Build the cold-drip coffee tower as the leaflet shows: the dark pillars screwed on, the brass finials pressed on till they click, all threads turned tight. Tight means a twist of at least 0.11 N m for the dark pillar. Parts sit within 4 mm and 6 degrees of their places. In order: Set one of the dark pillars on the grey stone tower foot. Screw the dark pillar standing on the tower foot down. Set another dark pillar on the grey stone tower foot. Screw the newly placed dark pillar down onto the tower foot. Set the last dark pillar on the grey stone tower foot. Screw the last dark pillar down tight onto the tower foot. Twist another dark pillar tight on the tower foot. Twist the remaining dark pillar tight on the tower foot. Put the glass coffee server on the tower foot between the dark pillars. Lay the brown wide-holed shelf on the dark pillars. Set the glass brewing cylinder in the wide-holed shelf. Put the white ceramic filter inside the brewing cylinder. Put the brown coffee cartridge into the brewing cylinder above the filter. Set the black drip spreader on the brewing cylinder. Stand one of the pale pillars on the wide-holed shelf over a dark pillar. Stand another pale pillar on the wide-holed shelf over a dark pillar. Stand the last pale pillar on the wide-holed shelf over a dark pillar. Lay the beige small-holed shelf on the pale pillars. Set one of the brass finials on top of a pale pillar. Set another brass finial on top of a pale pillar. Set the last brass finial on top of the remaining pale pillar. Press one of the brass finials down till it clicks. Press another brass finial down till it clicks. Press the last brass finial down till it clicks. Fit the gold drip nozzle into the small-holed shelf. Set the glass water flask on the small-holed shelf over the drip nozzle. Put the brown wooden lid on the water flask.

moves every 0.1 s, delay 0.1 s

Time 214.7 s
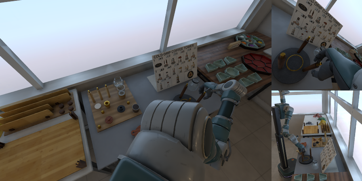C553 R611658363501600500491500600029t515525624i524568625m506569625r490541566l478539560e568620273 E439553

hold
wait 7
R499499501
R500499502
hold
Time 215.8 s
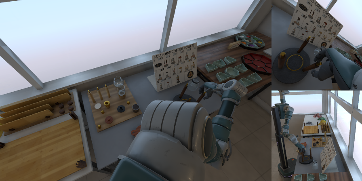C553 R611658364501600500491500600029t515525624i524568625m506569625r490541566l478539560e568620273 E439553

hold
R499499499
hold
Rt500502500i500499500m500497500
Rt500507500i500493500m500492500
Rt500511500i500489500m500489500
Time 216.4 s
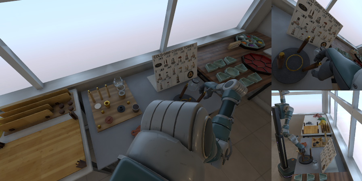C553 R611658364501600500491500600027t515525624i524568625m506568625r490541566l478539560e568620273 E439553

Rt501503499i500499500m500498499
Rt502514496i499495498m499494497r500500498l501500498
Rt503525490i498490496m499489494r500500497
Rt504532485i497485494m499484493l501501497
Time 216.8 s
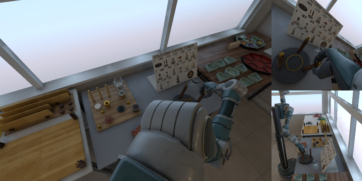C553 R611658364501600500491500600013t515533623i524562624m506562624r490541566l479539559e568620273 E439553

Rr500500497
Rt504531485i498485494m499484493r500500497l501500498
Rl500500498
Rr500500497l500500498
Rl500500498
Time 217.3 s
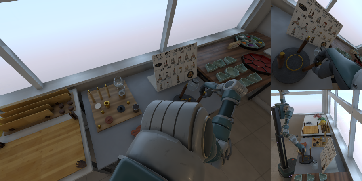C553 R611658364501600500491500600010t516535623i524561624m505560624r490540562l479540556e568620273 E439553

hold
Rr500501497l500501498
hold
hold
R498498500500507500500r500501498l500501498
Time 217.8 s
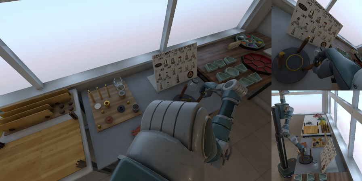C553 R611658364501600500491500600009t516536623i525561624m504559624r490541558l478541553e568620273 E439553

R498498500500515500500
R497499500500519500500
R497499501500519500500
R497499501500518500500
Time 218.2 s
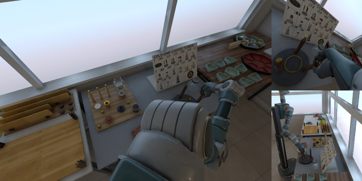C553 R611658364501600500508500600009t514536623i525560624m504560624r490542556l478542551e565622272 E439553

R498499501499518500500
R498499501499517500500t509530485i496488495m501484492r499501500
R498499501500515500500
R498499500500510500500t512530486
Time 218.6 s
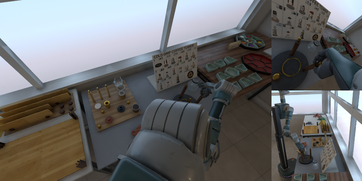C553 R611658364501600500532500595009t510536623i525559624m504561625r490542556l478542551e560626273 E439553

R498499500500507500500
R498499500499505500500
R498499500499504499500t514531485
R498499500500504499500
